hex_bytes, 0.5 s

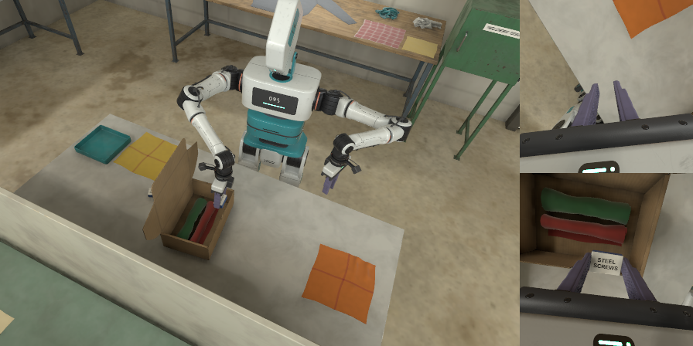R -86 1195 875, -9 100 3, 28 0 96, 60. L 365 1101 887, 0 100 0, -67 0 -74, 30. Base. Camera 1327, 5 75 65, 100 -7 0

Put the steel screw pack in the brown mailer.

7C87E1A8C80080080092C800800800800800800C46800800800
